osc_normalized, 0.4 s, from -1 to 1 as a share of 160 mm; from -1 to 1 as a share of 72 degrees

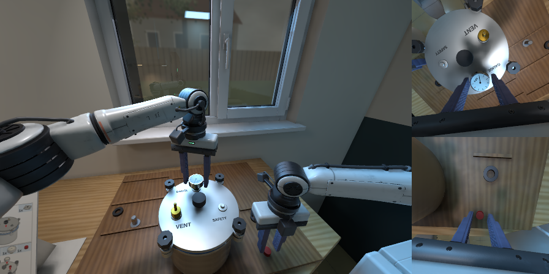R 391 -217 44, 0 0 -100, 0 -100 0, 38. L 520 -4 197, 0 0 -100, 32 95 0, 58. Base. Camera 162 -7 514, 91 -7 -41, -8 -100 0

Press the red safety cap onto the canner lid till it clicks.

[-0.003, 0.005, -0.098, 0.004, 0.001, -0.004, 0.41, 0.000, 0.000, 0.000, 0.001, 0.000, 0.529, 0.10, 0.000, 0.000, 0.000]
